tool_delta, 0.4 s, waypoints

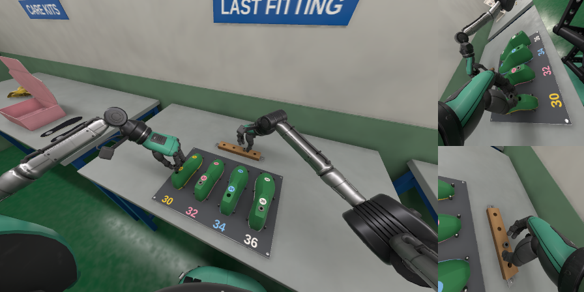R 109 456 472, -2 100 -2, -38 1 93, 38, tips 15 21 124, 24 73 126, 7 73 125, -10 40 66, -21 39 60. L -160 400 315, 7 100 3, -100 6 6, 3, tips 15 -37 124, 24 -55 125, 6 -55 125, -10 -43 56, -22 -41 51. Base. Camera 1356, -1 69 72, 100 1 0

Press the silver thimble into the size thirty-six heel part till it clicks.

R500501501499499501501i500500500m500501500r500500499l500500500 L500500501499501498497t501494498i499505498m500501499r500500501l500500500 B500500500
